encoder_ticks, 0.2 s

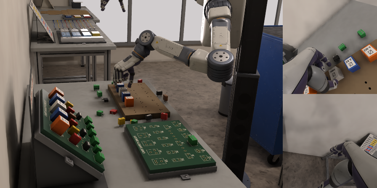R joints 114 27 -97 92 -102 78 -112, 614 -64 327, 0 0 -100, 100 0 0, 96, tips 15 -12 123, 21 106 124, 4 106 125, -13 107 122, -28 104 102. L joints -12 62 7 125 34 -78 54, 447 425 70, 0 0 -100, -90 -43 0, 25, tips 15 -19 124, 15 -74 126, 7 -44 74, -10 -40 66, -22 -39 59. Torso joints 726. Base. Camera 149 1815 554, 14 -93 -35, -99 -17 4
3344,2351,944,3097,883,2933,770,96,15,-12,123,21,106,124,4,106,125,-13,107,122,-28,104,102,1917,2757,2122,3470,2439,1162,2661,25,15,-19,124,15,-74,126,7,-44,74,-10,-40,66,-22,-39,59,726,0,0,2048

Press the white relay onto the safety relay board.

3344,2352,944,3098,883,2933,770,96,15,-12,123,21,106,124,4,106,125,-13,107,122,-28,104,102,1910,2744,2108,3460,2417,1179,2661,25,15,-19,125,15,-74,126,7,-44,74,-10,-40,66,-21,-39,59,726,0,0,2048
